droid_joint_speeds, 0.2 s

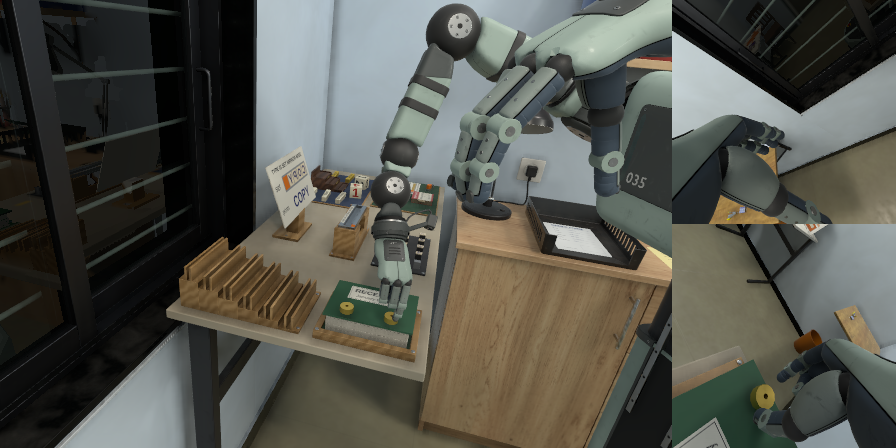R joints 117 15 8 106 -23 -12 -90, 437 -110 901, 1 0 -100, 9 100 0, 21, tips 12 16 104, 13 63 105, 5 36 62, -9 34 55. L joints 155 45 55 108 70 -14 -30, 492 242 1245, 0 0 -100, -100 0 0, 81, tips 13 10 103, 18 -89 104, 3 -89 105, -11 -90 102. Torso joints 805. Base. Camera 661 472 1315, -17 -90 -40, -98 15 8

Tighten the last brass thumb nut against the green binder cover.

[-0.02, -0.02, 0.02, -0.03, 0.01, 0.00, 0.02, 0.73, 0.000, 0.000, 0.000, 0.000, 0.000, 0.000, 0.000, 0.000, 0.000, 0.000, 0.000, 0.000, 0.00, 0.00, 0.00, 0.00, 0.00, 0.00, 0.00, 0.00, 0.000, 0.000, 0.000, 0.000, 0.000, 0.000, 0.000, 0.000, 0.000, 0.000, 0.000, 0.000, 0.000, 0.000, 0.000, 0.00]
